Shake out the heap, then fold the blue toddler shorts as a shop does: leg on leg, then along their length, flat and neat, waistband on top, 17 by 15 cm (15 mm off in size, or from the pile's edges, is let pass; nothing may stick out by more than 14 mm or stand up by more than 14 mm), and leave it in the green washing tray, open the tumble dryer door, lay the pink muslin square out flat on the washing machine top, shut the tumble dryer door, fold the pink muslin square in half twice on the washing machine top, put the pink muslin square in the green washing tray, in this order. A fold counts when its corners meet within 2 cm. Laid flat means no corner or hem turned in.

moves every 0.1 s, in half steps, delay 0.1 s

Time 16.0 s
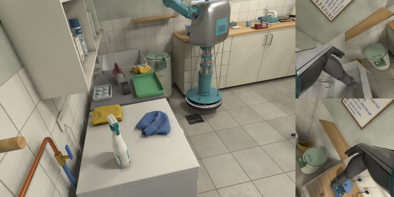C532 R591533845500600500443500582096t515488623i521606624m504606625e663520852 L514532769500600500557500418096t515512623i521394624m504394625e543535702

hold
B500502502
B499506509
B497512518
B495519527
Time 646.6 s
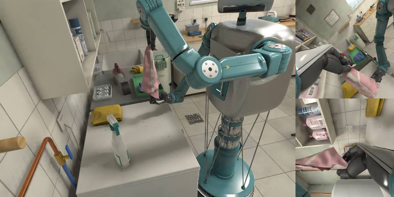C532 R499625454492428431406528481032t515523624i521569626m504571625e565639548 L497558451497598520513521403000t515463626i521451625m505453625e537567387

Rt500504500i500494500m500495500
Rt500504500i500493500m500495500
Rt500504500i500493500m500495500
Rt500504500i500493500m500495500
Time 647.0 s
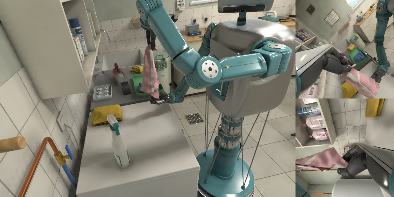C532 R499625454492428431406528481021t515527624i521561626m504565626e565639548 L497558451497598520513521403000t515463626i521451625m505453625e537567387

Rt500504500i500493500m500494500
Rt500504500i500493499m500494500
Rt500504500i500493499m500494500
Rt500505500i500493499m500494500
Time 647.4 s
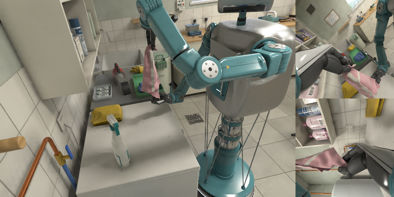C532 R499625454492428431406528481008t516532624i522553625m504558626e565639548 L497558451497598520513521403000t515463626i521451625m505453625e537567387

Rt499505500m500494500
Rt499505500i500495499m500494500
Rt500505500m500494500
Rt500506500m500494499
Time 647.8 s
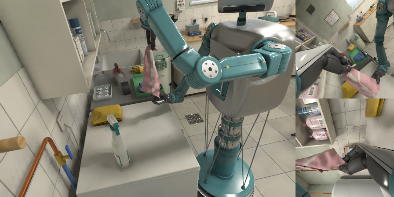C532 R499625454492428431406528481000t515536625i522549625m504551626e565639548 L497558451497598520513521403000t515463626i521451625m505453625e537567387

Rt500507499
Rt501504499i499497499m500498499
Rt502516494i498489495m501494497
Rt504528488i497482491m501490494
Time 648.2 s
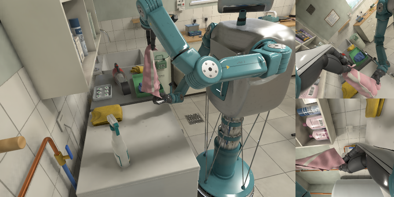C532 R499625454492428431406528481000t514537625i522549625m504549626e565639548 L497558451497598520513521403000t515463626i521451625m505453625e537567387

Rt505536483i496477488m501488493
hold
hold
hold
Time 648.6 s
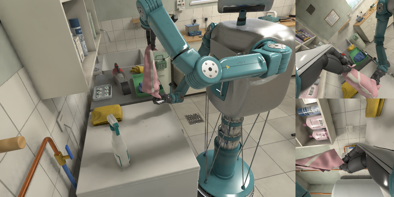C532 R499625454492428431406528481000t514539625i521547624m506548626e565639548 L497558451497598520513521403000t515463626i521451625m505453625e537567387

hold
hold
hold
hold
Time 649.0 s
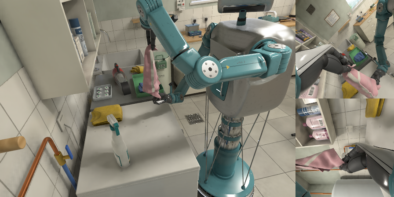C532 R499625454492428431406528481000t514539625i521547624m506548626e565639548 L497558451497598520513521403000t515463626i521451625m505453625e537567387

hold
hold
hold
hold
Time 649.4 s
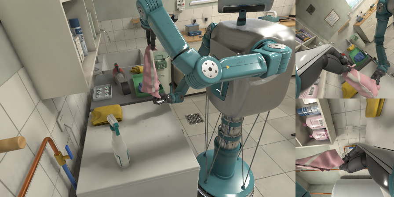C532 R499625454492428431406528481000t514539625i521547624m506548626e565639548 L497558451497598520513521403000t515463626i521451625m505453625e537567387

hold
hold
hold
hold
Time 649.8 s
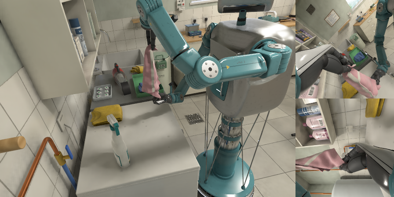C532 R499625454492428431406528481000t514539625i521547624m506548626e565639548 L497558451497598520513521403000t515463626i521451625m505453625e537567387

hold
hold
hold
hold
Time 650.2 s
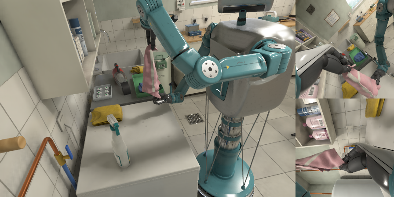C532 R499625454492428431406528481000t514539625i521547624m506548626e565639548 L497558451497598520513521403000t515463626i521451625m505453625e537567387

hold
hold
hold
hold
hold
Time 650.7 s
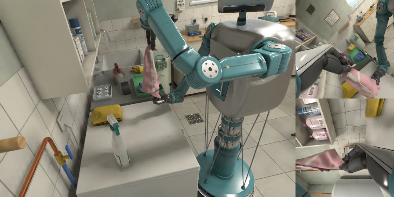C532 R499625454492428431406528481000t514539625i521547624m506548626e565639548 L497558451497598520513521403000t515463626i521451625m505453625e537567387

hold
hold
hold
hold
hold
hold
hold
hold
hold
hold
hold
hold
hold
Rm499488493
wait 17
R500496502502502502500 L501500496
R499494506506502503500 L502500488
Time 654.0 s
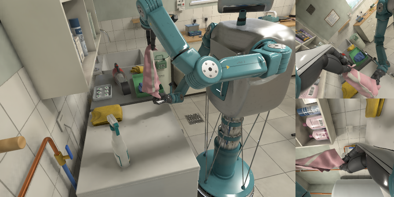C532 R499625454492428431406528482000t513539625i521547624m505548626e565639548 L497558451497598520513521403000t515463626i521451625m505453625e537567386

R497492508513504506500 L503500479502498500500
R495488511519504509500 L503502475
R497486510524504511500 L504504469502500502500
R496484513524506511500 L505506465
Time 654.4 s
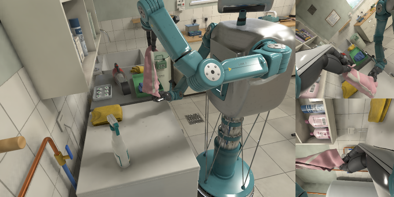C532 R499623456494437422404524488000t513539625i521547624m505548626e566639552 L498559446497598522513522403000t515463626i521451625m505453625e538569383

R496482513526506513500 L505506465
R496480513526506513500 L503506465
R496482515526506513500 L504508467502500500500
R496480513526506513500 L504510467
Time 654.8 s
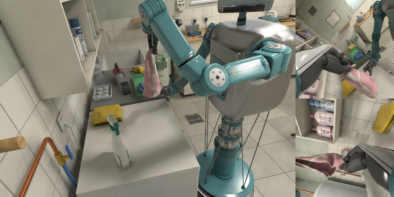C532 R498620458495452412402517496000t513540624i521547624m505548626e569639556 L499560438496597523513523404000t515463626i521451625m505453625e540571378

R495480511526506513500 L504512469
R495478509526506513500 L504512469
R497480508526504513500 L504512471502500500500
R497480510526504513500 L504512471
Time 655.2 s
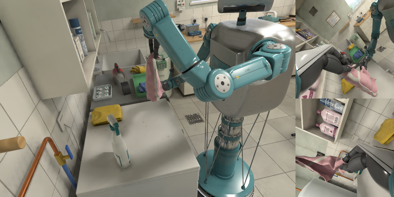C532 R497616460495469405400508502000t513540624i521547624m505549626e573640555 L500563432496597524513524404000t515463626i521451625m505453625e542574374

R497480510528506510500 L502514473
R495478509528506510500 L503516475502500500500
R495478507527506506500 L503516475
R495476507529504504500 L500518474502500500500
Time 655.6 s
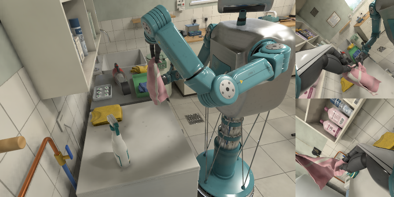C532 R496613462493488401400500507000t513540624i521547624m505549626e576642552 L500566427496597525513525404000t515463626i521451625m505453625e545577370

R497476508529504504500 L500522474502500500500
R497474508529504504500e479494497 L502526473502500500500
R497476506529504504500e471492498 L502530473502500502500
R495476505529504504500e465490497 L501532476504500501500
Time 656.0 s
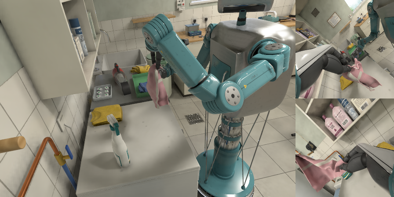C532 R495608463490509401401496510000t513540624i521547624m505549626e572641551 L501571421496596526513527405000t515463626i521451625m505453625e548582367

R495474505529504502500e461488495 L501534478
R497474505531504502500e457484496 L501536478502500500500
R497476505531504504500e453480496 L501536480502500500500
R496476503529504504500e451478497 L500538482
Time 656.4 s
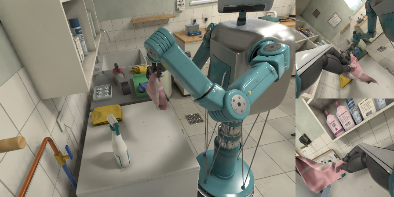C532 R494604465487530406401492511000t513540624i521546624m505549626e563638550 L501578417496596529513529405000t515463626i521451625m505453625e552587364

R496476503529504504500 L498538486502500500500
R496478501531504504500 L499538490504500499500
R496478501529504504500 L497538494504500501500
R498478498529504506500 L497538496504500501500
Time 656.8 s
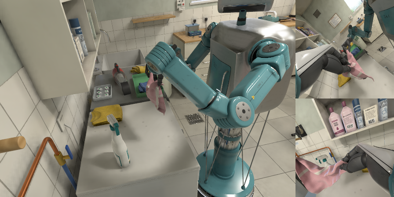C532 R493600465483549414402486512000t513540624i521547624m505549626e553633548 L501586414495595531513531406000t515463626i521451625m505453625e555593362

R498480498529504508500 L498538498504500501500e517520492
R498480498528504510500 L498540498504498499500
R498482498528502510500 L498540498504498499500
R497482496528502510500 L496542501506498501500
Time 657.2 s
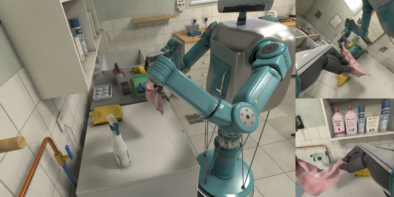C532 R492597465476563426403477511000t513541624i521547624m505549626e544626545 L500595414495594534514534407000t515463625i521451625m505453625e559597361

R495482497528502510500 L496544501
R495482497528502510500 L498546500504498501500
R497482496528502510500t506531484 L496544501506498501500
R497484496528502510500 L496546503
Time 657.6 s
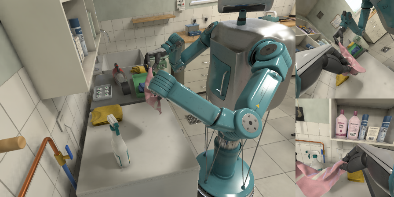C532 R491593465470575441406468507000t513541624i521547624m505549626e536619542 L499604415493593537515538409000t515463625i521451625m505453625e562603361

R497484496528502510500 L497548505504500499500
R495486497528504510500 L497548505504498501500
R497486496526504511500 L497544505506498501500
R499488494523502509500 L497538505
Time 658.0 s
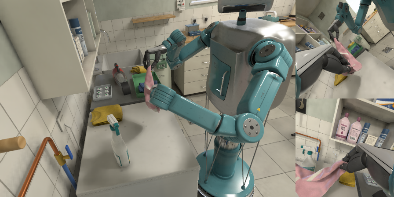C532 R490591465463582457409460502000t513541624i521547624m505549626e530612539 L498614416493591540515541410000t515463625i521451625m505453625e565609362

R497492496517500506500 L497530505
R498496498510500503500 L497520505502500502500
R500498500506500501500 L498510502
hold
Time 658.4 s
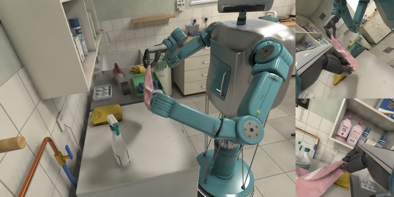C532 R490590465460585465410457499000t513541624i521547625m505549626e528609537 L498618416492590542515543411000t515463625i521451625m505453625e566611363

L500500500
hold
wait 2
Lt504467484i497520490m500508495
Lt502485493i499504497m499495499
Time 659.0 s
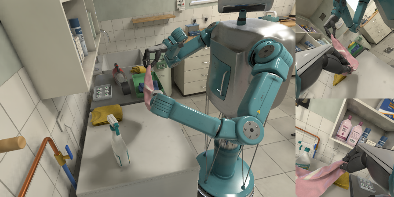C532 R490590465460585465410457499000t513541624i521547625m505549626e528609537 L498618416492590542515543411000t515463625i521451625m504453625e566611363

Lt500508498i500483501m500482501
Lt500519499i500475500m501470502
Lt500523500i499475499m501475500
Lt500516500i500485499m500487499
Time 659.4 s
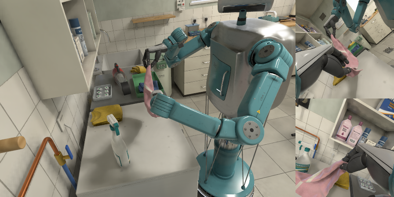C532 R490590465460585465410457499000t513541624i521547625m505549626e528609537 L498618416492590542515543411033t515476624i521429626m504428626e566611363

Lt500506500i500495500m500497499
hold
hold
Lt500499500
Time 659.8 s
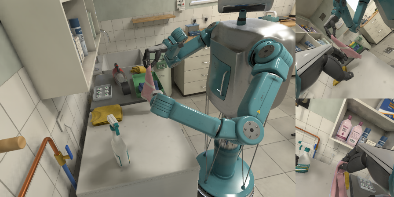C532 R490590465460585465410457499000t513541624i521547625m505549626e528609537 L498618416492590542515543411043t515483624i521424625m504424625e566611363

hold
hold
hold
hold
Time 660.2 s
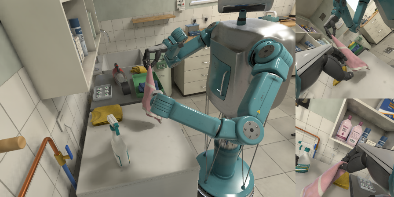C532 R490590465460585465410457499000t513541624i521547625m505549626e528609537 L498618416492590542515543411043t516482624i521424625m504424625e566611363

hold
hold
hold
hold
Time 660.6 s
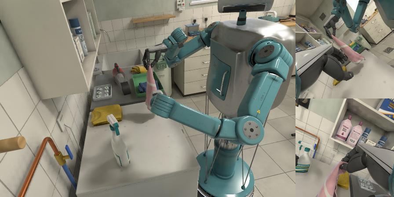C532 R490590465460585465410457499000t513541624i521547625m505549626e528609537 L498618416492590542515543411043t516482624i521424625m504424625e566611363

hold
hold
hold
hold
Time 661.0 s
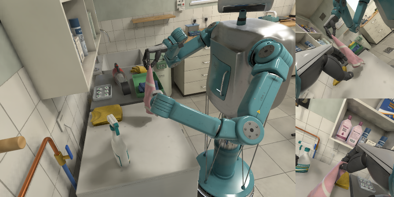C532 R490590465460585465410457499000t513541624i521547625m505549626e528609537 L498618416492590542515543411043t516482624i521424625m504424625e566611363

hold
hold
hold
hold
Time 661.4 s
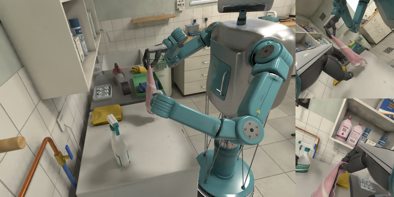C532 R490590465460585465410457499000t513541624i521547625m505549626e528609537 L498618416492590542515543411043t516482624i521424625m504424625e566611363

L501500496500494498500
L503500490501490496500
L504502483503484494500
L506504481503478492500
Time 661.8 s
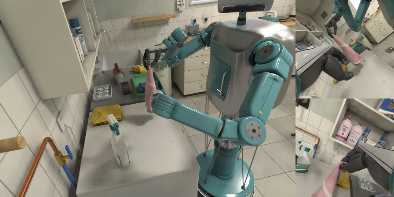C532 R490590465460585465410457499000t513541624i521547625m505549626e528609537 L498618415492590542522543413043t516482624i521424625m504424625e569611361

L509506481502472488500
L512508482504470487500
L510510486506470487500
L509512491506470487500
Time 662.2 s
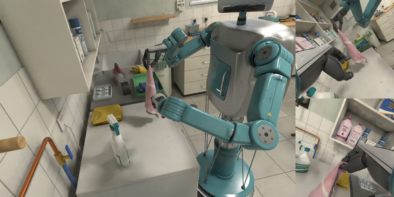C532 R490589465460585465410457499000t513541624i521547625m505549626e528609537 L500620411491590543544543421043t516482624i521424625m504424625e577613357

L507512495510470486500
L506512499514472486500
L506514501516472486500
L508516501516474484500e537506489
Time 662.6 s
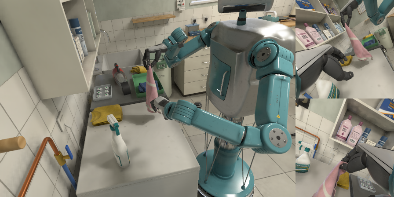C532 R490590465460585465410457499000t513541624i521547625m505550626e528609537 L502622411490587549563543436043t516482624i521424625m504424625e585615355

Re497494505 L508518501516474484500
L510518503516474486500
L511520505516474486500
R500500500 L510522503516474486500
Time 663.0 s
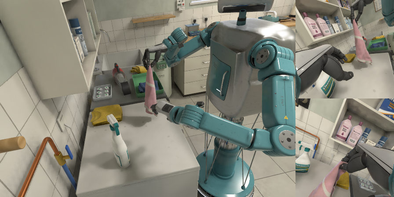C532 R490589465460585465410457499000t513541624i521547625m505550626e528608537 L504626412490581557579542455043t516482624i521424625m504424625e593617353

L510522503516472486500
L511524505516472486500
L511524507516474486500
L511522505516474486500
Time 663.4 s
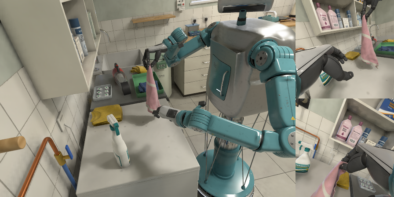C532 R490589465460585465410457499000t513541624i521547625m505550626e528608537 L506631413486575564590537476043t516482624i521424625m504424625e600618353

L509520505516474486500
L509520505516474486500
L507520505518474487500
L507518505523476489500
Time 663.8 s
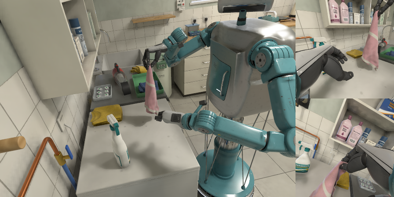C532 R490589465460585465410457499000t513541624i521547625m505550626e528608537 L507635414481569570596529498043t516482624i521424625m504424625e607621355

L507518507525478493500
L505520509527480494500
L506522511527480494500
L506522511527480494500
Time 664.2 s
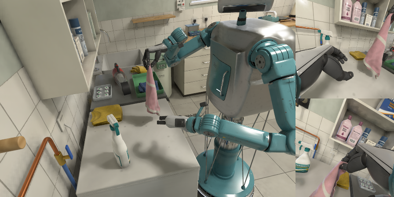C532 R490589465460585465410457499000t513541624i521547625m505550626e528608537 L508638416472555579596522518043t516482624i521424625m504424625e613628361

L506520513528480496500
L504518516528480496500
L502518518528480496500
L502516518527480494500
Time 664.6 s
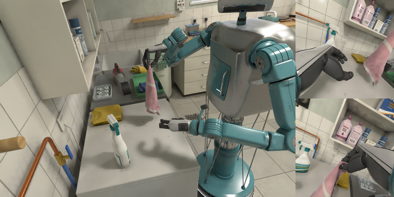C532 R490589465460585465410457499000t513541624i521547625m505550626e528608537 L509641419462540584593514535043t516482624i521424625m504424625e620635372

L502514516525482495500
L502512514522484497500
L500510512516488498500
L499506508510492499500
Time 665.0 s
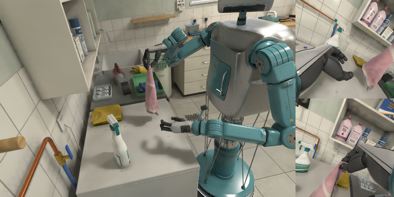C532 R490589465460585465410457499000t513541624i521547625m505550626e528608537 L509644422453527584588505547043t516482624i521424625m504424625e624640384

L499502504506496499500
L500502502
hold
hold
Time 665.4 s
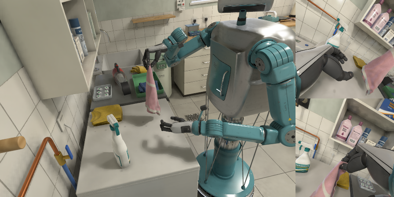C532 R490589465460585465410457499000t513541624i521547625m505550626e528608537 L508644423452525584587503549043t516482624i521424625m504424625e624641386

hold
hold
hold
hold
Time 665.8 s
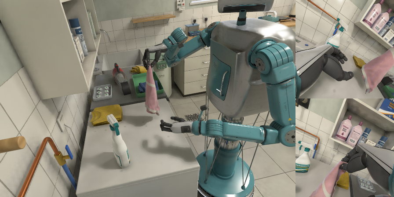C532 R490589465460585465410457499000t513541624i521547625m505550626e528608537 L508644423452525584587503549043t516482624i521424625m504424625e624641386

hold
hold
hold
hold
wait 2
